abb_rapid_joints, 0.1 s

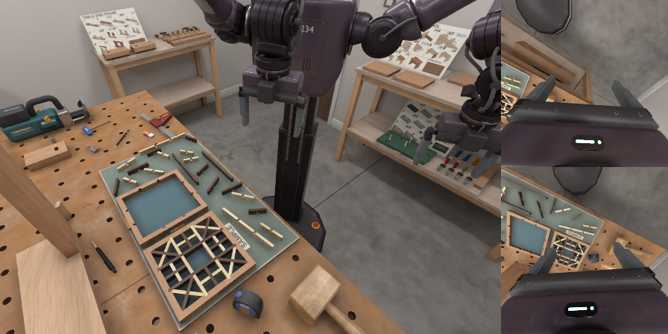R joints 128 4 -102 86 -84 38 170, 443 43 378, 0 0 -100, 0 100 0, 110. L joints 14 129 -19 125 -65 30 120, 330 435 289, 0 0 -100, 0 100 0, 110. Torso joints 877. Base. Camera 906 192 702, -67 -29 -68, -38 92 -2
T_ROB_R: MoveAbsJ [128.0,3.9,-102.3,86.1,-83.8,38.4,170.1], vmax, fine, tool0;
T_ROB_R: g_MoveTo 110.0;
T_ROB_L: MoveAbsJ [13.6,129.1,-18.9,124.6,-65.2,29.5,119.8], vmax, fine, tool0;
T_ROB_L: g_MoveTo 110.0;
Set_torso [876.5];
Set_base [0.0,0.0,0.0];

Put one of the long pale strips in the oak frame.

T_ROB_R: MoveAbsJ [128.1,4.2,-102.2,86.4,-83.8,38.3,170.2], vmax, fine, tool0;
T_ROB_L: MoveAbsJ [13.8,129.1,-18.9,124.8,-65.2,29.5,120.0], vmax, fine, tool0;
Set_base [-0.1,0.0,0.0];
